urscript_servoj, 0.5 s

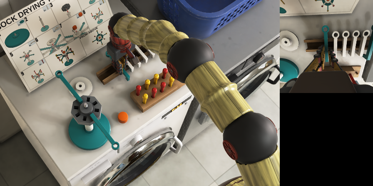R joints 20 57 25 53 0 44 -7, 724 -252 47, -1 0 -100, -23 -97 0, 11. Torso joints 410. Base. Camera 253 343 1496, 22 -35 -91, -78 -62 5
servoj([0.3506, 1.0023, 0.4424, 0.9279, 0.0017, 0.7698, -0.1170])
rq_move(234)
set_torso([0.410])
set_base([0.000, 0.000, 0.0000])

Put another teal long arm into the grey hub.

servoj([0.3457, 0.9413, 0.4446, 0.9660, 0.0019, 0.7910, -0.1253])
rq_move(255)
